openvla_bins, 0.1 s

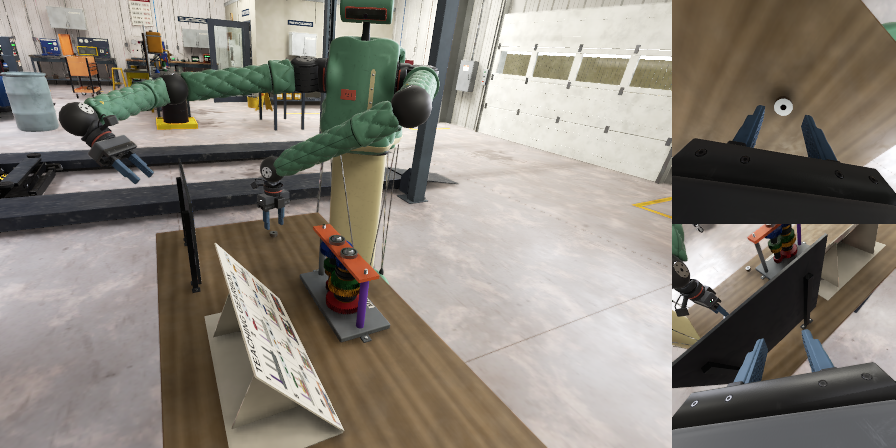R -542 -135 1000, 69 69 19, -17 42 -89, 49. L -229 -1 1325, -6 90 44, 69 -28 67, 53. Base. Camera 1395, 6 -90 -43

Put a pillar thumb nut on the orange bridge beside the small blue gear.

128 128 128 128 128 128 114 128 132 130 128 128 128 122 128 128 128
